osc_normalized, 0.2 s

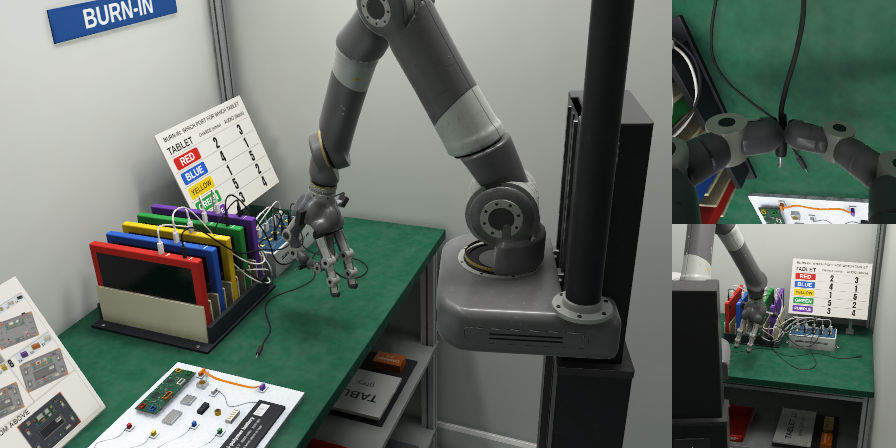R 469 -202 129, 24 1 -97, -85 49 -21, 1, tips 0 -14 158, 30 108 169, 0 10 160, -30 108 169. Base. Camera 108 1139 854, 19 -89 -41, -98 -18 -6

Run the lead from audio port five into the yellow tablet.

[0.164, -0.031, 0.192, -0.265, -0.175, 0.205, 1.00, 0.000, 0.007, -0.006, 0.000, -0.006, 0.003, 0.000, -0.006, -0.003, 0.000, -0.008, 0.006, 0.000, 0.000, 0.000]
